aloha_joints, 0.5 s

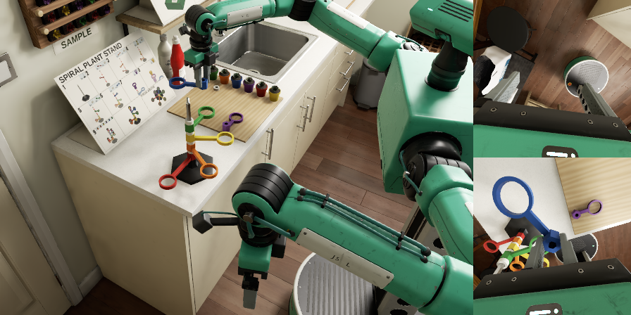R joints 107 25 -101 71 -74 92 72, 708 -159 254, 0 0 -100, -47 -88 0, 27. L joints 5 108 10 103 112 -100 16, 436 547 335, 0 0 -100, 0 -100 0, 110. Torso joints 692. Base. Camera 415 933 979, 11 -72 -69, -98 -18 3
[0.095, 1.889, 0.176, 1.806, 1.948, -1.750, 0.284, 1.00, 1.870, 0.441, -1.765, 1.232, -1.295, 1.602, 1.261, 0.25, 0.692, 0.000, 0.000, 0.000]

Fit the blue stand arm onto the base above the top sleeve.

[0.095, 1.888, 0.175, 1.809, 1.947, -1.748, 0.286, 1.00, 1.968, 0.170, -1.754, 0.974, -1.186, 1.693, 1.897, 0.16, 0.693, 0.000, 0.000, 0.000]
